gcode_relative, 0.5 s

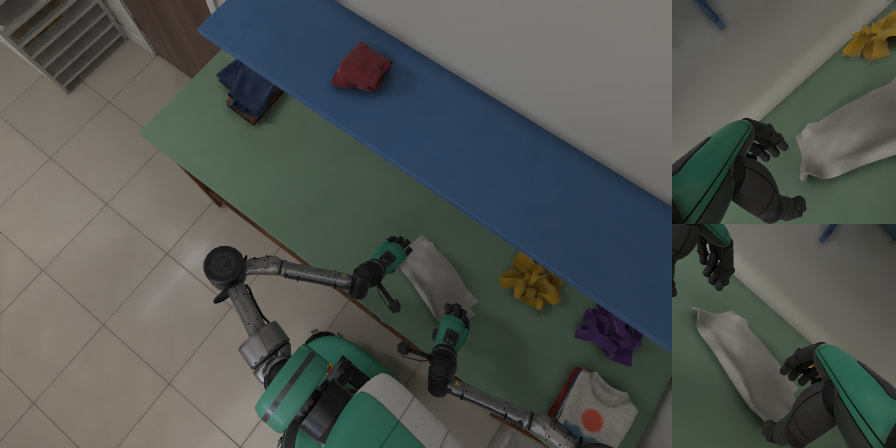R 428 -23 82, 27 4 -96, 95 14 27, 60, tips 15 9 124, 21 84 125, 4 84 125, -13 85 122, -28 87 109. L 492 181 84, 23 -4 -97, -96 15 -24, 61, tips 15 -9 125, 21 -85 125, 4 -84 125, -13 -85 122, -27 -87 109. Base. Camera 218 193 1219, 21 17 -96, 60 -80 0

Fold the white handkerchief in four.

T1 G91 G1 X37.7 Y-6.8 Z2.5 A0.9 B3.5 C12.9 S66.7
T1 M100 (thumb) 0.0 -1.4 0.0
T1 M100 (index) 0.0 1.4 0.0
T1 M100 (middle) 0.0 1.4 0.0
T1 M100 (ring) 0.0 1.9 0.0
T1 M100 (little) 0.1 2.5 0.0
T2 G91 G1 X-0.8 Y-4.3 Z2.3 A-1.8 B1.8 C8.8 S66.7
T2 M100 (thumb) 0.0 1.6 0.0
T2 M100 (index) 0.0 -1.4 0.0
T2 M100 (middle) 0.0 -1.4 0.0
T2 M100 (ring) 0.0 -1.9 0.0
